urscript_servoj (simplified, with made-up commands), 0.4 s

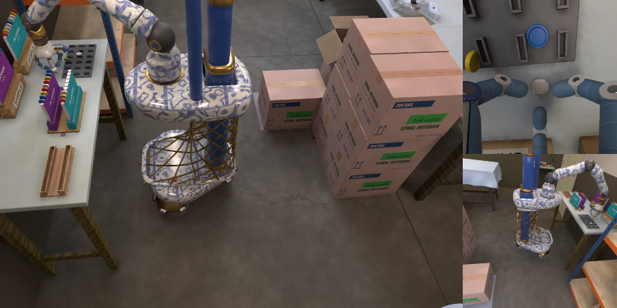R joints 24 55 5 80 -7 46 -71, 573 -194 781, -2 0 -100, 57 82 -1, 32, tips 0 -24 133, 21 12 132, -20 12 132. Torso joints 513. Base. Camera -14 1177 1915, -12 -58 -80, -99 13 6
servoj([0.4161, 0.9662, 0.0924, 1.3911, -0.1157, 0.8044, -1.2445])
rq_move(198)
set_thumb([0.000, -0.024, 0.133])
set_index([0.021, 0.012, 0.132])
set_middle([-0.020, 0.012, 0.132])
set_torso([0.513])
set_base([0.000, 0.000, 0.0000])

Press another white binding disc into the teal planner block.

servoj([0.4151, 1.0046, 0.0900, 1.3815, -0.1193, 0.7744, -1.2426])
set_index([0.021, 0.011, 0.133])
set_middle([-0.021, 0.012, 0.132])
set_base([0.000, 0.000, -0.0003])
